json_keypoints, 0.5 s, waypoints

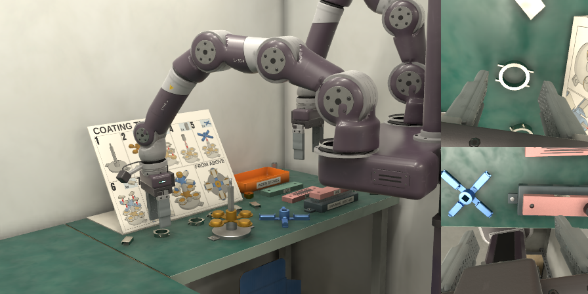R 323 -133 171, 0 0 -100, 0 -100 0, 94. L 541 244 45, -3 -5 -100, 90 -43 0, 61. Base. Camera -443 1281 519, 59 -78 -20, -80 -60 -3
{"right": {"points": [323.6, -133.3, 291.1, 323.4, -76.4, 171.1, 323.5, -190.4, 171.2]}, "left": {"points": [545.1, 250.2, 165.2, 578.0, 226.4, 45.3, 504.9, 261.2, 45.6]}, "base": [0.0, 0.0, 0.000]}

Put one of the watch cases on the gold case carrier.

{"right": {"points": [323.8, -133.2, 291.0, 323.7, -76.2, 171.0, 323.7, -190.2, 171.1]}, "left": {"points": [544.6, 247.2, 135.1, 576.5, 222.3, 15.1, 504.6, 259.8, 15.5]}, "base": [0.1, -0.1, 0.000]}
